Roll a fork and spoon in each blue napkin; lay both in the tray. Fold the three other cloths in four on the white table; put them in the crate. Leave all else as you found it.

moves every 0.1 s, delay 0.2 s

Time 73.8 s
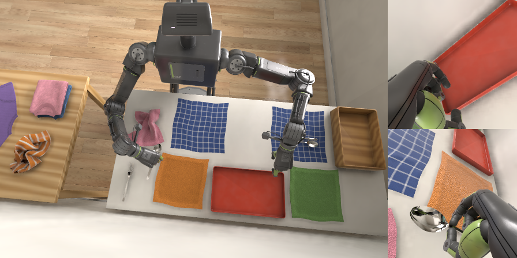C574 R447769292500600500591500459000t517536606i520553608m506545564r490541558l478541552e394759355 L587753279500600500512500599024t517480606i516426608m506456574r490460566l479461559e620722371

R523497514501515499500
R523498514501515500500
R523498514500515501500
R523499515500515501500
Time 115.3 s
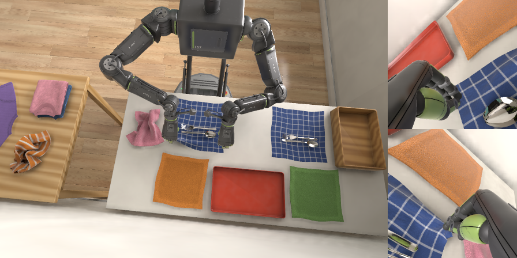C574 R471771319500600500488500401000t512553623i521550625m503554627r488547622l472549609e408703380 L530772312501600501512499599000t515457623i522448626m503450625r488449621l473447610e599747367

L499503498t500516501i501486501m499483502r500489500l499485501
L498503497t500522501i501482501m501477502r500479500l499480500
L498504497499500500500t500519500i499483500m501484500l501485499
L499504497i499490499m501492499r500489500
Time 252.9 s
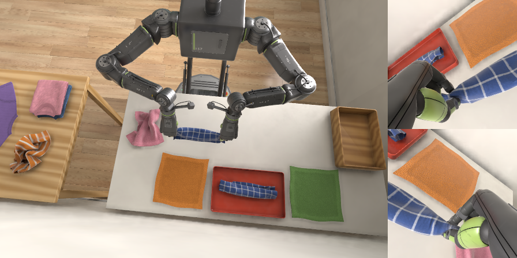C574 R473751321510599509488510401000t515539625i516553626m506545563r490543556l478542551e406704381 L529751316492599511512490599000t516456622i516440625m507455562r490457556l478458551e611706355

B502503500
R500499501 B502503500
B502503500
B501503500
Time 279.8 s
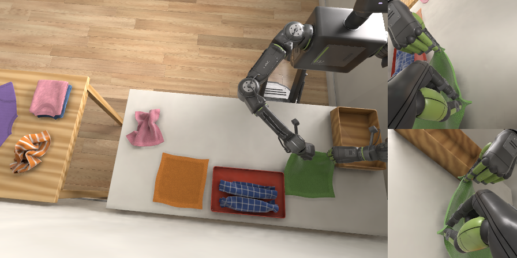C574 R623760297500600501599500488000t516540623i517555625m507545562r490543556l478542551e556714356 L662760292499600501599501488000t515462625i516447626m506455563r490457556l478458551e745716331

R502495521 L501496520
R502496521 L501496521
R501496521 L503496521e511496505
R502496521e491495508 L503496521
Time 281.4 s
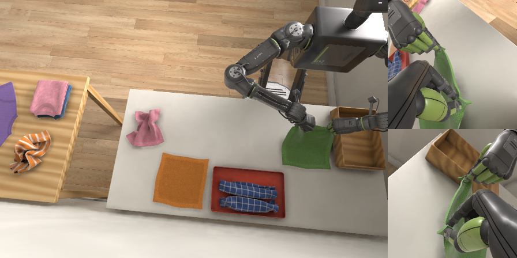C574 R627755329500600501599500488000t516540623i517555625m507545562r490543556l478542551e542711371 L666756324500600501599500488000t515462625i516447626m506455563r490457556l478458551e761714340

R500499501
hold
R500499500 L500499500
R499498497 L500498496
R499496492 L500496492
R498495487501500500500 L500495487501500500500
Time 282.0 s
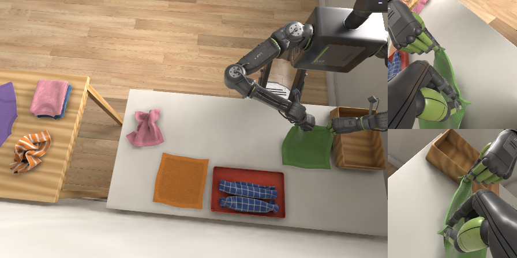C574 R627755329500600501599500488000t516540623i517555625m507545562r490543556l478542551e542711371 L665756324500600501599500488000t515462625i516447626m506455563r490457556l478458551e761714340

R497494484502500500500 L500494484502500500500e494496495
R497495484502500500500 L500495483502500500500e493494494
R497496483502501500500 L500495482502500500500e492497494
R497498483502500500500 L500497483502500500500
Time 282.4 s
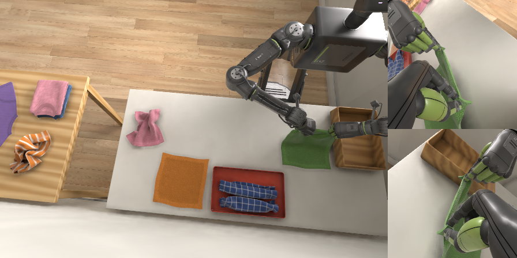C574 R625753322501600503599500488000t516540623i517555625m507545562r490543556l478542551e544711368 L665753317500600503599501488000t515462625i516447626m506455563r490457556l478458551e758712338

R497498482502500500500 L500498482502500500500
R498500483502500500500 L499500483502500499500
R498501483502500500500e510498489 L499501483502500499500
R498502483503500500500 L499502483502500500500
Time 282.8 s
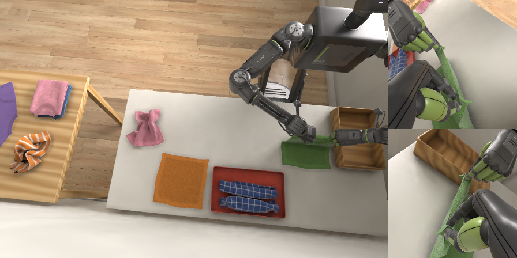C574 R624753314501600507599500488000t516540623i517555625m507545562r490543556l478542551e548711364 L664753309500600507599501488000t515462625i516447626m506455563r490457556l478458551e754713335

R498503483 L499503483503500500500
R499505484502500500500 L499505483
R499506484502500500500 L499506483502500500500
R498507484502500500500 L499507484502500500500
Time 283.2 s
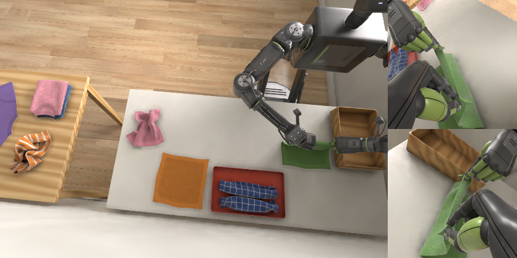C574 R623755306501599511599500488000t516540623i517555625m507545562r490543556l478542551e552711359 L663755301500599511599501488000t515462625i516447626m506455563r490457556l478458551e749714333

R498508485502500500500 L499508485502500499500
R499509486 L499509486501500499500
R499510486501500500500 L499510486501500500500
R499510487502500500500 L499510487502500500500
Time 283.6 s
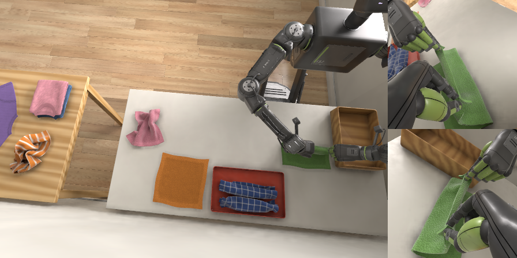C574 R622758300502599514599500488000t516540623i517555625m507545562r490543556l478542551e556713356 L663758295501599514599501488000t515462625i516447626m506455563r490457556l478458551e744715331

R499510487 L499510487
R498511487501500500500 L499511487501500499500
R498512488 L499512488
R499512488 L499512488500500500500
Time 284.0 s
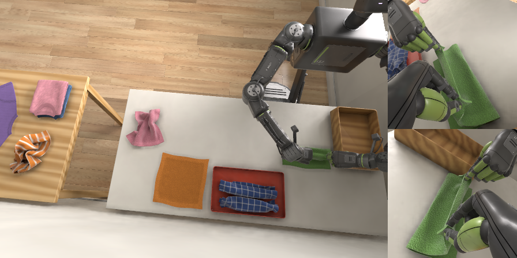C574 R621763294502599516599500488000t516540623i517555625m507545562r490543556l478542551e561715353 L662763289501599516599501488000t515462625i516447626m506455563r490457556l478458551e738717329

R499512489 L500512489
R499512489 L499512489
R499512490 L499512490
R499510493 L500509492
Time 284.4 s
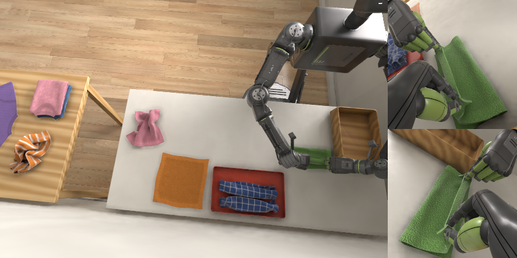C574 R621769288502599517599500488000t516540623i517555625m507545562r490543556l478542551e567718350 L661768283501599517599501488000t515462625i516447626m506455563r490457556l478458551e732719328

R499506496 L500505495
R500502498 L500502499
hold
hold
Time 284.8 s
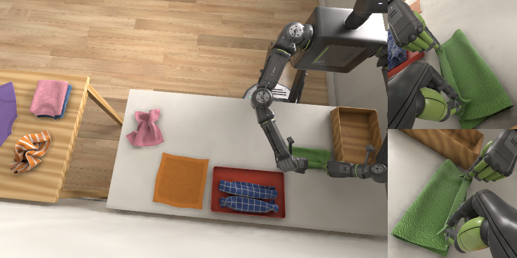C574 R620773285502599517599500488000t516540623i517555625m507545562r490543556l478542551e572719347 L661772280501599517599501488000t515462625i516447626m506455563r490457556l478458551e726721327

R500496502500500500500 L501496502
R500493503501500500500 L501493503501500500500e499494498
R500489504502500500500 L501490504502500500500
R501488505503500500500 L501488505503500499500
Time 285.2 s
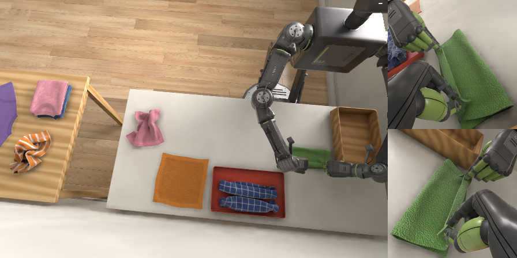C574 R620772285502599517599500488000t516540623i517555625m507545562r490543556l478542551e572719347 L661772280501599517599501488000t515462625i516447626m506455563r490457556l478458551e726721327

R501487506503500500500e500492498 L501488506503500499500
R501487507503500500500 L501488507503500500500
R500488508503500499500 L502488508503500500500
R501490510503500499500 L502489509503500499500
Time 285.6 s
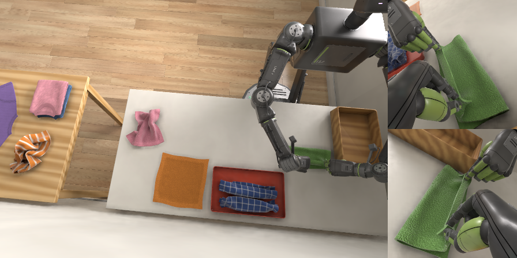C574 R621767287503598521599500488000t516540623i517555625m507545562r490543556l478542551e571716347 L661767283502598522599501488000t515462625i516447626m506455563r490457556l478458551e727718327

R501491511502500500500 L502491510
R501492511503500500500 L501493511502500500500
R501496510504500500500 L501497511504500500500
R501501509504500500500 L501502509505500500500
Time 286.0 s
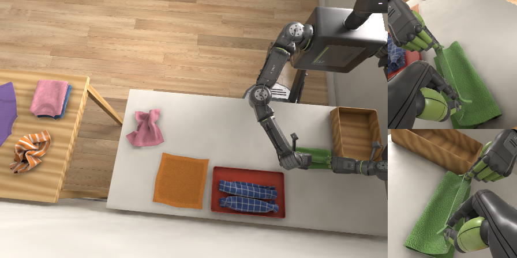C574 R621763292504597525599500488000t516540623i517555625m507545562r490543556l478542551e568715348 L662763286503597525599500488000t515462625i516447626m506455563r490457556l478458551e730717327

R500507506504500500500 L501507505505500500500
R500511502504500499500 L501511502504500499500
R500512500503500499500 L500512500
R500512498502500500500 L500512498501500500500
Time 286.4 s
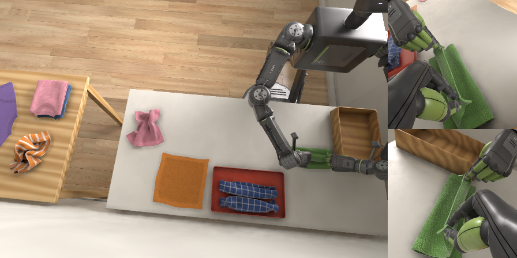C574 R621765294504595530599500488000t516540623i517555625m507545562r490543556l478542551e568716349 L662765289503595531599501488000t515462625i516447626m506455563r490457556l478458551e730718328

R500511497 L500511497501500500500
R500510497501500500500 L500510497501500500500
R500508498 L500508498501500500500
R500505499 L501505499
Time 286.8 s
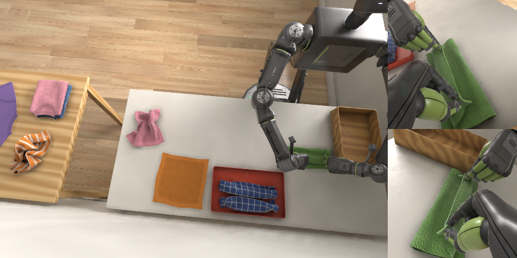C574 R621771292505594533599499487000t516540623i517555625m507545562r490543556l478542551e572719347 L662771287503594533599501488000t515462625i516447626m506455563r490457556l478458551e726721327

R500502500 L500502500
hold
R500499501 L501499501
L501499501
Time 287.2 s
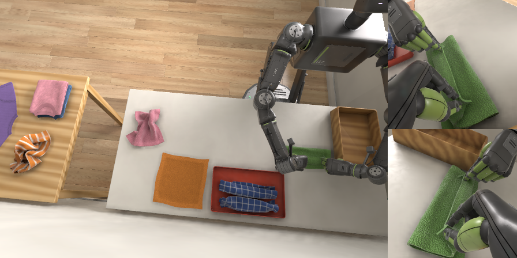C574 R621773291505594534599499487000t516540623i517555625m507545562r490543556l478542551e574720346 L662773286503594534599501488000t515462625i516447626m506455563r490457556l478458551e723722327

hold
R500496503 L501496504
R500492506499499501500 L501492506498500500500
R501487510498499501500 L501488509497500500500e515494501
R501485512497500500500 L502485512497500500500
R501484512497500500500e483491507 L502484513497500500500
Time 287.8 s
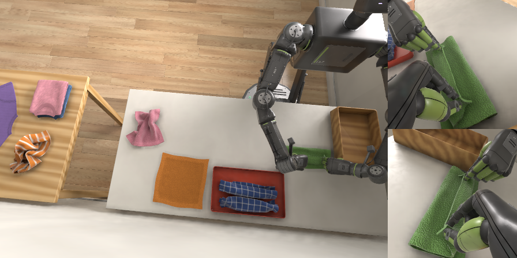C574 R621772292504594533599500488000t516540623i517555625m507545562r490543556l478542551e573720347 L662772287503594533599501488000t515462625i516447626m506455563r490457556l478458551e726721328

R501484513497500500500 L501484513497500500500
R501484513497500501500 L501484512497500501500
R501484512497500501500 L501484513497500501500
R501485513497500500500 L502485514497500500500
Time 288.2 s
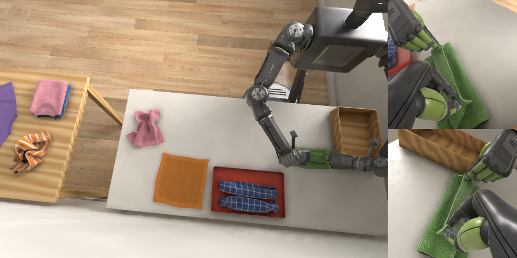C574 R622766297504596529599500488000t516540623i517555625m507545562r490543556l478542551e565717350 L663766292503596529599500488000t515462625i516447626m506455563r490457556l478458551e734719329

R501486515497499500500 L502486515497500500500
R501486516497500500500 L502486515497500501500
R501487516497500500500 L502487515497500501500
R501488516497500500500 L502488515497500500500
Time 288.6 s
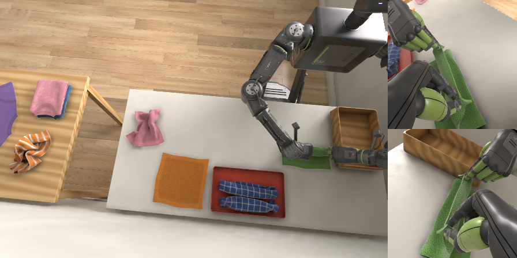C574 R622760302503597524599500488000t516540623i517555625m507545562r490543556l478542551e559714354 L663760297503597524599500488000t515462625i516447626m506455563r490457556l478458551e741717330

R502488515497500500500 L502488516497500500500e512492504
R501488516497500501500 L502488516497500500500
R501490517 L502490517498500500500
R502494518499500500500 L502494518499500500500
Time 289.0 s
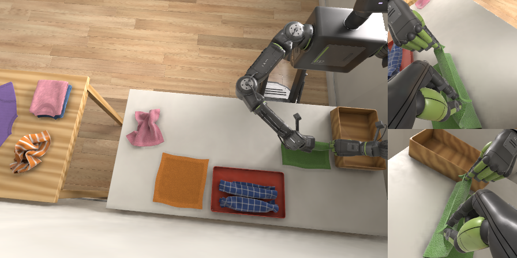C574 R623755308503598520599500488000t516540623i517555625m507545562r490543556l478542551e553712358 L664755303502598519599500488000t515462625i516447626m506455563r490457556l478458551e747715332

R501499515 L501498516
R500504504502500500500 L500504505502500500500
R499508492504500500500 L500508492504500500500
R499510485504499499500 L499510485504501500500
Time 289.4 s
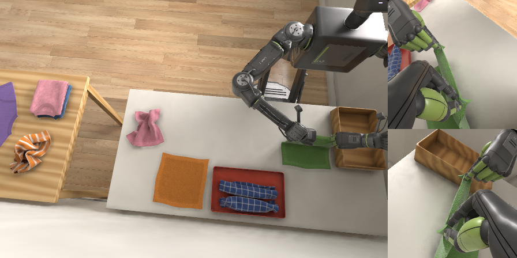C574 R624752315502598517599500488000t516540623i517555625m507545562r490543556l478542551e549712362 L665752310502599517599500488000t515462625i516447626m506455563r490457556l478458551e752713334

R499510484504499500500 L499510484503501500500
R499509486503500500500e513500488 L499510485503500499500
R499510488503500500500e512501490 L499510487503500499500
R499510487503500500500t503528486 L500511488503500500500
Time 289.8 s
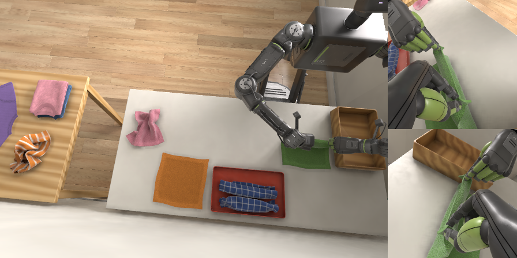C574 R623757310503597523599500489000t516540623i517555625m507545562r490543556l478542551e554714359 L664757305502597522599501488000t515462625i516447626m506455563r490457556l478458551e747716333

R499512487503500500500 L499511488503500500500
R499512487503500500500 L499512487503500500500
R499513488503500500500 L499512487503500499500
R499512488503500500500 L500512488503500499500
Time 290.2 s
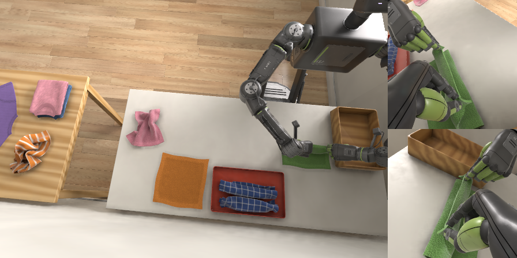C574 R623762304503596528599500489000t516540623i517555625m507545562r490543556l478542551e559715354 L663762299503596527599501488000t515462625i516447626m506455563r490457556l478458551e741718331

R498512488502500500500 L499512489503500500500
R498511488502500500500 L499512488502500500500
R499512488502500500500 L499512488501500499500
R499512488 L500512488501500499500
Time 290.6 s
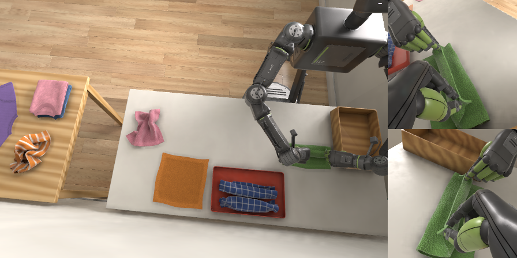C574 R622767298504595532599500489000t516540623i517555625m507545562r490543556l478542551e566718350 L663767294503595532599501488000t515462625i516447626m506455563r490457556l478458551e734721329

R499512489501500500500 L500512488502500500500
R499509491 L500509490
R500506494501500500500 L500506493
R500502498 L500502497500500499500
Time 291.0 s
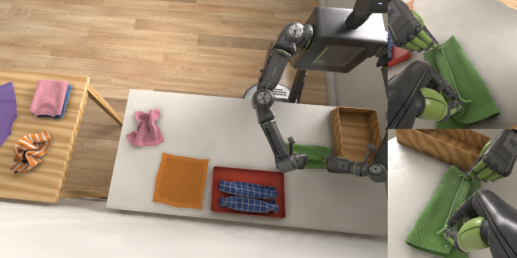C574 R621773293504594535599500489000t516540623i517555625m507545562r490543556l478542551e574720346 L662773288503594535599501488000t515462625i516447626m506455563r490457556l478458551e725722328

R500500500
hold
hold
R500499499 L501499499
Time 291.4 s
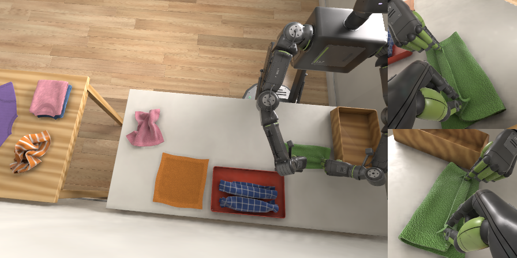C574 R621775291505593536599500488000t516540623i517555625m507545562r490543556l478542551e578721345 L662775286504593536599500488000t515462625i516447626m506455563r490457556l478458551e720722327

R500499497499501501500 L500500497
R500499495498501501500 L500500495499500501500
R499499495 L499499495498500501500
R499498498499500500500 L500498498
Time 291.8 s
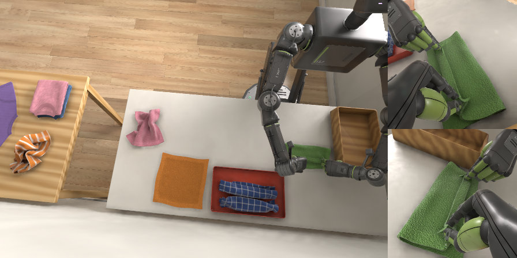C574 R621775290504593536599500488000t516540623i517555625m507545562r490543556l478542551e579721344 L662775285504593536599500488000t515462625i516447626m506455563r490457556l478458551e719722327

R500498501499500500500
hold
hold
hold
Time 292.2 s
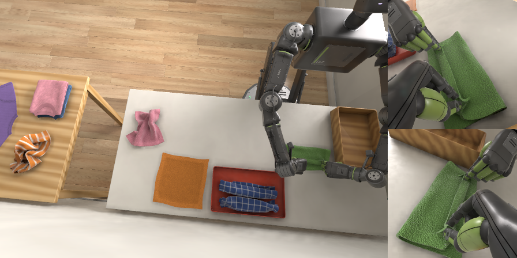C574 R621775288504594534599500488000t516540623i517555625m507545562r490543556l478542551e581720344 L661775283503594534599501488000t515462625i516447626m506455563r490457556l478458551e717721327

hold
hold
L501499502
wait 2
R500499500499500500500t503524488i505475487m500500501r500500501l500500501 L501499499499500500500t504469485i506530484m500500501r500501501l500500501
R500499498498499500500t501508496i501491495m500500504r500498503l501499503 L501498497498500500500t502487494i502511495m500501505r500502503l501501503
R499498497497499500500t500489501i499509500m500499509r500499505l501498507 L501497497496500500500t500508499i499488500m500501509r500501505l501502507
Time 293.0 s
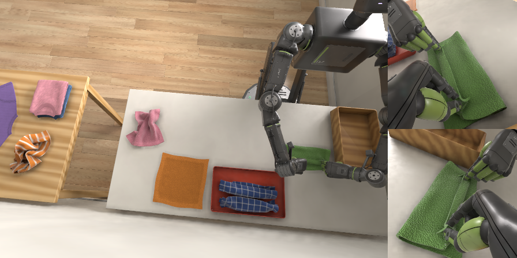C574 R621775288504594533599500487000t516540623i516555625m507545562r490543556l478542551e580720344 L662775283503594534599501488000t515462625i516447626m506455563r490457556l478458551e717721327

R498497497496500500500t500482502i499516501m500499507r500498505l500498505 L502497497495500500500t500516500i499482500m500499507r500502505l500502504
R497497497495500501500t500481502i499517502 L502497497495500500500t501518500i499481499m500500503
R497497497495500501500t499489501i499510501m500500502r500500502l500500502 L502497496495500500500t500511500i499489499m500500502r500500502l500500502
R497497496495500500500t500497500i500502500m500500502r500500502 L502497496495500501500t500503500i500497500r500500502e503495499
